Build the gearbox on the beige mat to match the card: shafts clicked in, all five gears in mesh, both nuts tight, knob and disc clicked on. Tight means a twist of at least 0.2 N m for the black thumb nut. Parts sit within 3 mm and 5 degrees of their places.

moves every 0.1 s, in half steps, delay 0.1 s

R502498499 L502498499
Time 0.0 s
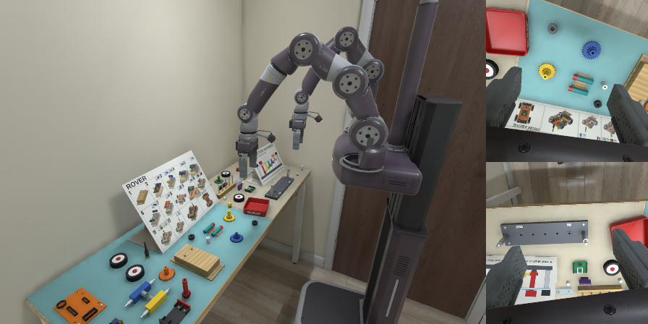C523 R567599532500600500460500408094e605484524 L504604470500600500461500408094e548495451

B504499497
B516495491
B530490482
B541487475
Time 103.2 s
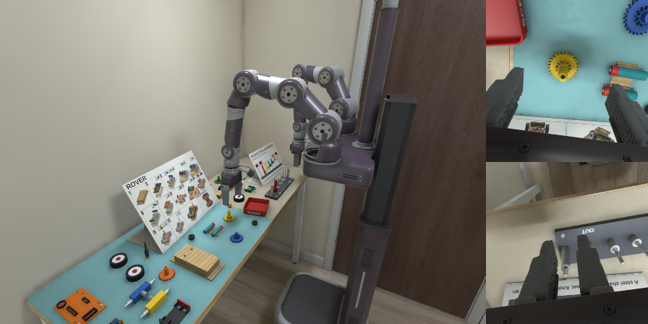C523 R580645578500600500448500415024e580518579 L487646487499600500448500415090e505521479

L480556513500500500460
L482560512500500500474
L492562506
L498558501
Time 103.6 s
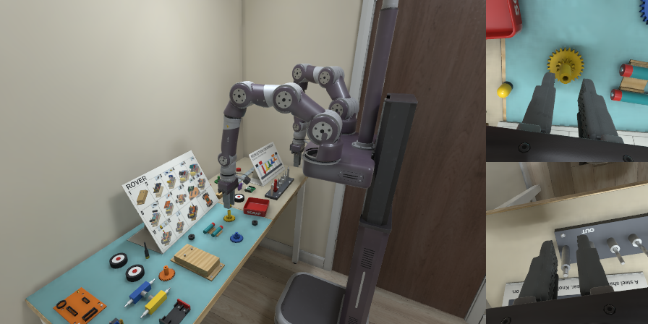C523 R580645578500600500448500415024e580518579 L482657490500600500448500415025e501533481

L502550499
L502540499
L503522498
hold
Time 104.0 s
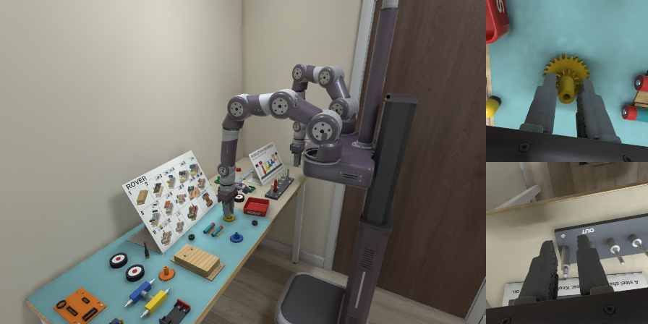C523 R580645578500600500448500415024e580518579 L482669490500600500448500415025e499544482

L502498499
L502498499501500502475
hold
hold
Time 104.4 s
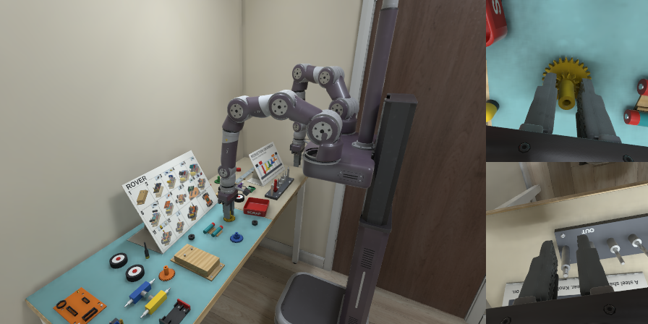C523 R580645578500600500448500415024e580518579 L482669490500600500448500415014e499544482

hold
hold
hold
R510498515 L500470500
R521498532 L502438499
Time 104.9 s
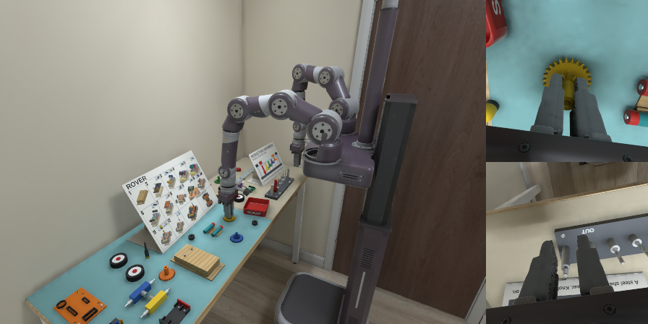C523 R580645578500600500448500415024e580518579 L482669490499600500448500415013e499544482

R523498535 L504414499
R519498528 L508404504
R510498515500498500500 L523412520
L541428540
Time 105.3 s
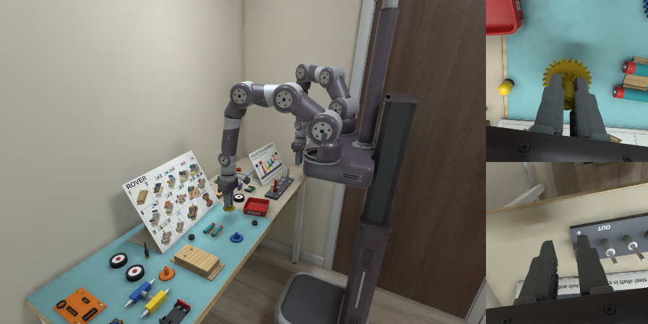C523 R584644585500600500448500415024e586518583 L483653491499600501448500415013e503529481

Re499500498 L556458559e541460547
L565484572
L571496577
R502500499 L573500576
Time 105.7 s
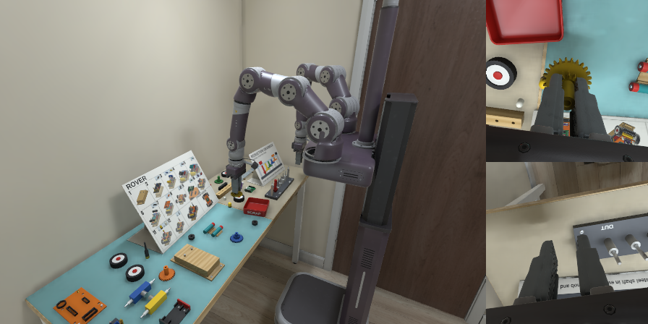C523 R584644586500600500449500414024e586518583 L493643503499600500448499414013e512519490

L572498575
L573498574
L573500574
L572500575
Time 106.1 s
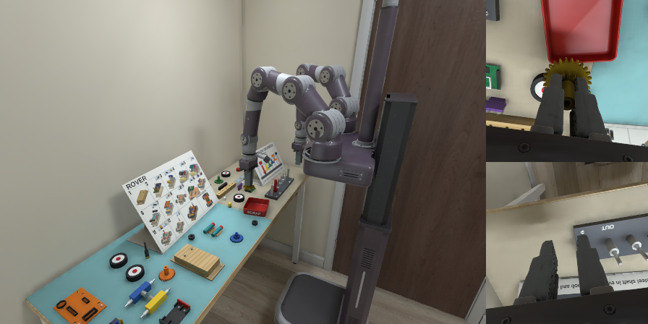C523 R584645586500600500449500414024e586518583 L508643520499600500448499415013e524519502

L570498576
L570498576
L572500575
L571500573
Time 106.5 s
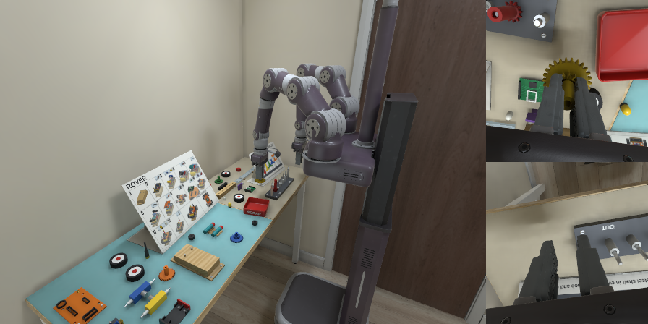C523 R584645586500600500449500414024e586518583 L523643537499600500448499415013e537521512

L570498576
L568500572
L554506555
L535512534
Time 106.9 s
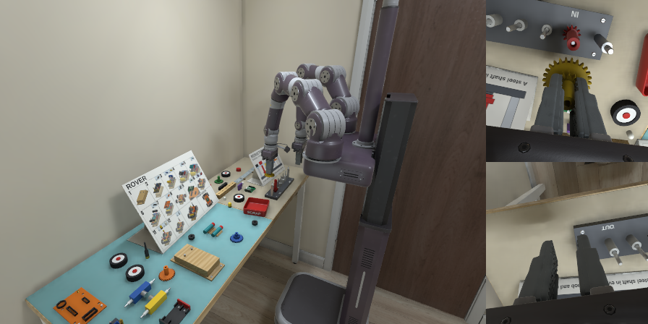C523 R584645586500600500449500414024e586518583 L538643553499600500448499415013e548526519

L518508517
L507502503
hold
hold
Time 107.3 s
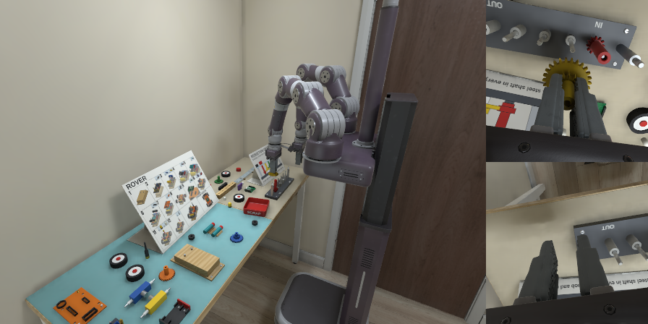C523 R584645586500600500449500414024e586518583 L542645558500600500448500415013e552529521

L515502487500504500500
L529506478500508500500
L532510479500508500500
L525512481500506500500
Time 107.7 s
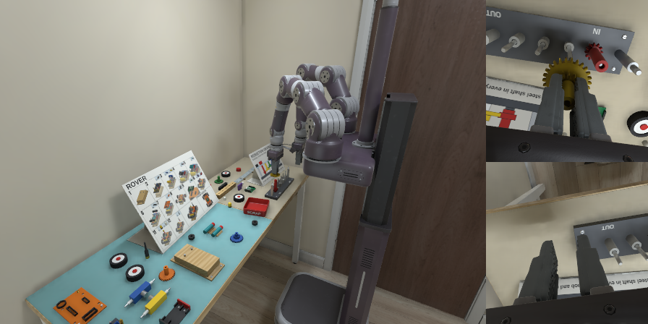C523 R584645586500600500449500414024e586518583 L546646556499600501445500417013e554528521

L515510487
L506510494
L501510497
L501508497
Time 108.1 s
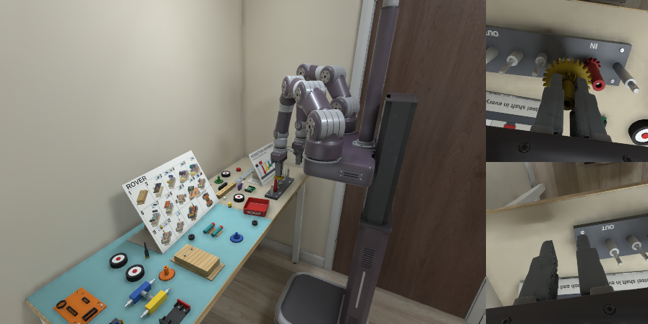C523 R584645586500600500449500414024e586518583 L549649554499600500443500418013e555529522

L501504497
hold
hold
hold
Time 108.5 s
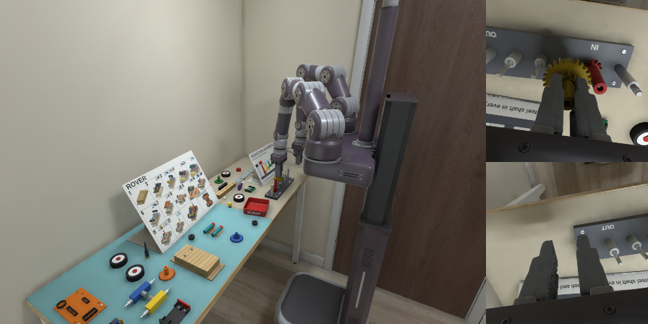C523 R584645586500600500449500414024e586518583 L549650554500600501443500418013e555531522

L499522498
L499546498
L499550498
L499540498
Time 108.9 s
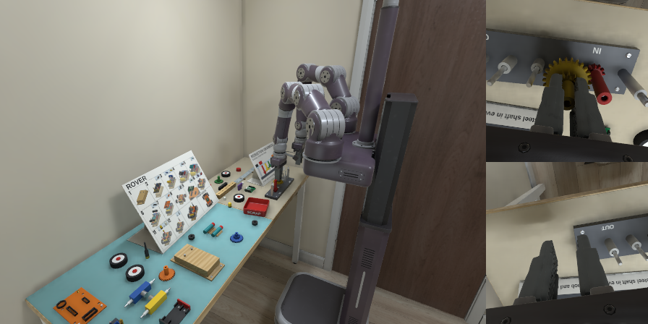C523 R584645586500600500449500414024e586518583 L549657554500600500443500418013e555535523

L501528497
L501520497
L501510497
hold
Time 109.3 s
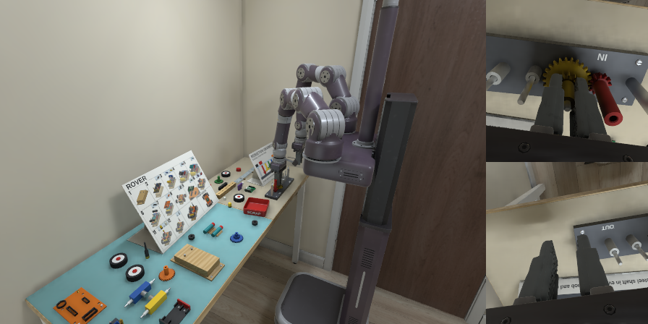C523 R584645586500600500449500414024e586518583 L549663554500600500443500418013e555542524

hold
L501498497500500500514
L501496497500500500510
hold
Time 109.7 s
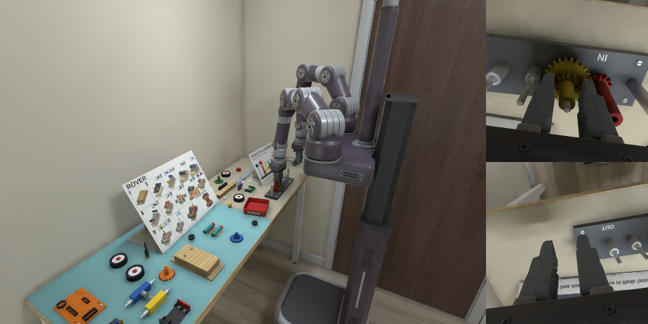C523 R584645586500600500449500414024e586518583 L549663554500600501443500418023e555542524

L501494497
L501480497
L501464497
L501448497
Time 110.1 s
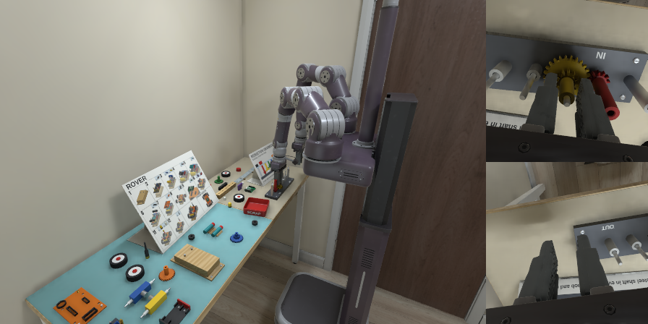C523 R584645586500600500449500414024e586518583 L549660554500600501443500418023e555540524

L501440497
L501442497
L502456496
L502474499
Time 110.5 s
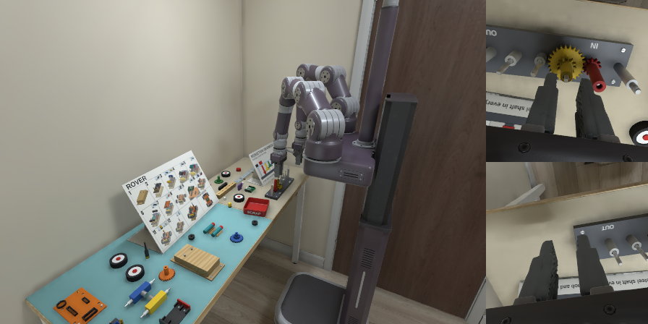C523 R584645586500600500449500414024e586518583 L549648554499600501443501418023e555530522

hold
hold
hold
B503503500
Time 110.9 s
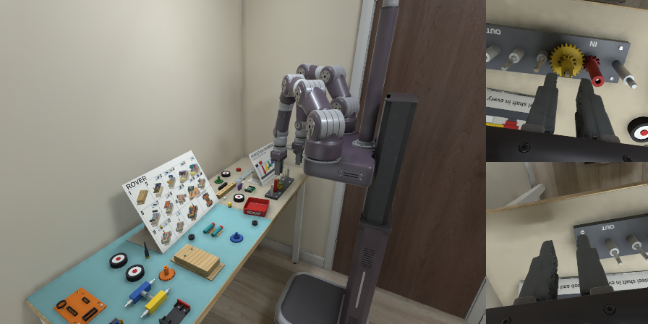C523 R584645586500600500449500414024e586518583 L549647554500600501443500418023e555528521

B510511500
B520521500
B529531500
L489500495 B535539500
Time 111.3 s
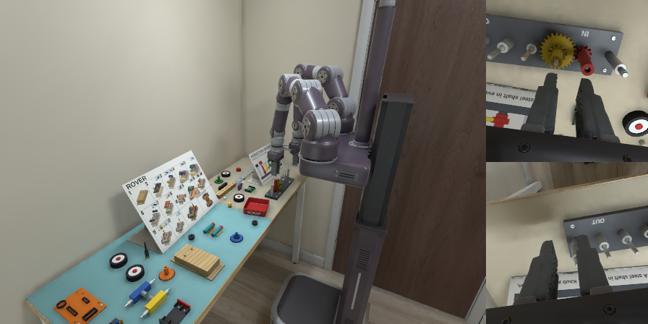C523 R577644583499600500449499414024e580518582 L542646552499600501443500418023e549527519

B538542500
B538541500
B535537500
B528530500
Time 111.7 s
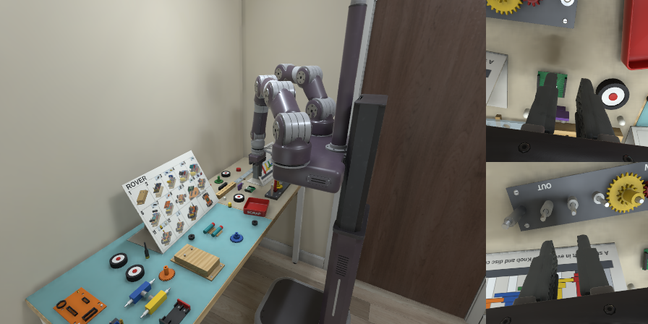C523 R552644576500600500449500414024e557518575 L517647545500600501443501418023e526527512

B519521500
B508509501
hold
hold
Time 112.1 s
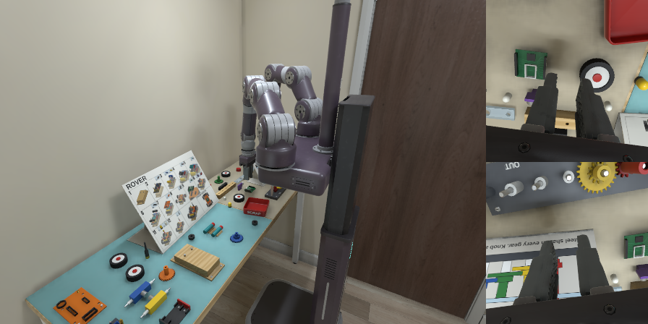C523 R543644573500600500449500414024e545518572 L507646542500600501444501417023e515527509

hold
hold
hold
hold
